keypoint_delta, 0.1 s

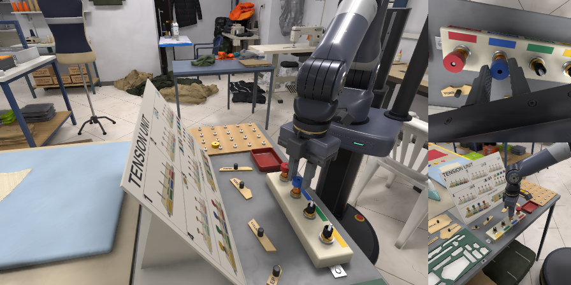R 186 340 420, 0 100 1, 58 1 -81, 26. Base. Camera 419, -1 50 87, 100 2 0

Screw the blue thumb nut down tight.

R500500501504500493496500504 B500500500
